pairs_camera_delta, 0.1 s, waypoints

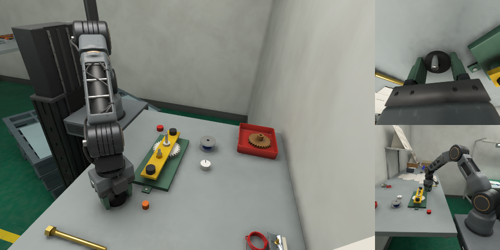R -194 192 562, -6 85 53, 73 -33 60, 53. Base. Camera 482, 5 -85 -53

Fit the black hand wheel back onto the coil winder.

position x=+23 y=-60 z=-7 rotation rx=+0.2 ry=-4.9 rz=-3.1 grip=-10 | base forward=+0 left=+0 turn_left=+0.0
